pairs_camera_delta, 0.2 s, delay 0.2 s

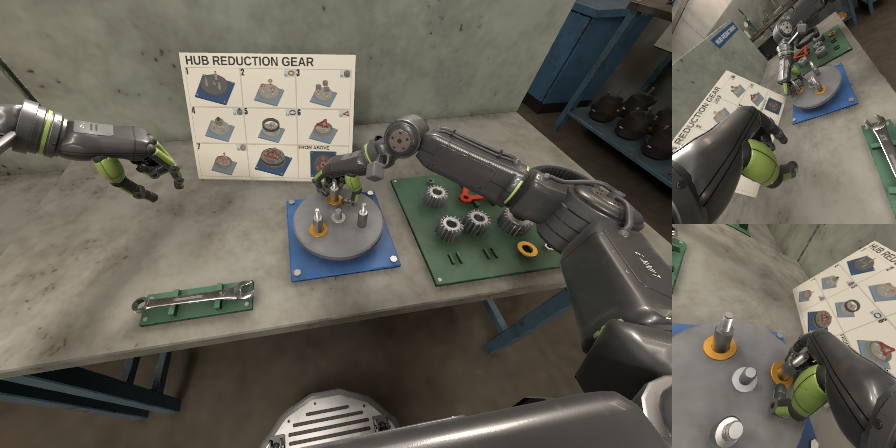R -3 -55 631, -15 68 71, -90 -40 19, 20, tips 17 23 106, 17 70 108, 6 45 64, -10 42 57, -21 41 52. L -293 -60 461, 15 56 81, -86 48 -18, 17, tips 15 -24 124, 15 -69 125, 6 -44 75, -10 -40 66, -22 -39 60. Base. Head -9 50. Camera 488, 0 -64 -77

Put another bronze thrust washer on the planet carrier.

R: position x=+0 y=-5 z=-7 rotation rx=-0.1 ry=+0.0 rz=-0.1 grip=+6 thumb thumb_x=-1 thumb_y=-5 thumb_z=+0 index index_x=+0 index_y=+4 index_z=+0 middle middle_x=+0 middle_y=+0 middle_z=+0 ring ring_x=+0 ring_y=+0 ring_z=+0 little little_x=+0 little_y=+0 little_z=+0 | L: position x=+0 y=+0 z=+0 grip=+1 thumb thumb_x=+0 thumb_y=+0 thumb_z=+0 index index_x=+0 index_y=+0 index_z=+0 middle middle_x=+0 middle_y=+0 middle_z=+0 little little_x=+1 little_y=+0 little_z=+0 | base forward=+0 left=+0 turn_left=+0.0
